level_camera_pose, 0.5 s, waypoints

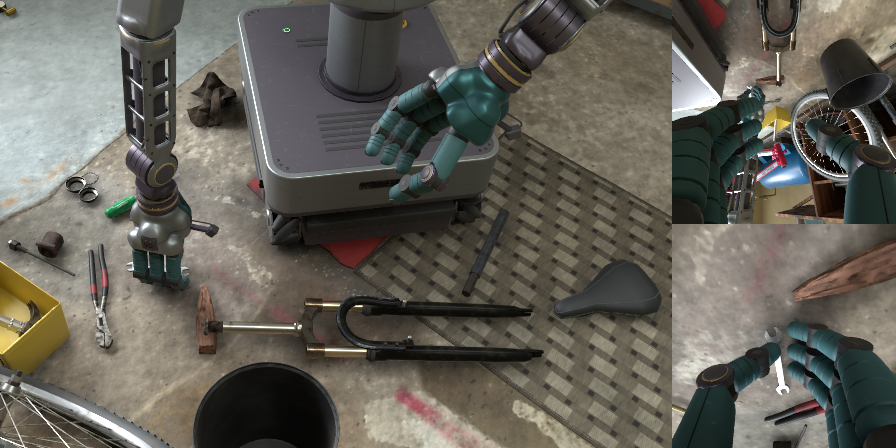R -286 1372 1004, 0 100 1, -20 1 -98, 8, tips 0 -20 232, 37 17 235, 0 17 234, -37 17 235. L 169 900 888, -56 81 -14, 9 -11 -99, 70, tips 0 50 232, 37 -48 235, 0 -48 235, -37 -47 234. Camera 1402, 5 76 65, 100 -7 0
R429843501500600501480501402008t500500500i500500500m500500500r500500500 L542725472444581486509489401070t500500500i500500500m500500500r500500500

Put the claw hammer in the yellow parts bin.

R432843499500600501474501403009t500499500m500501500
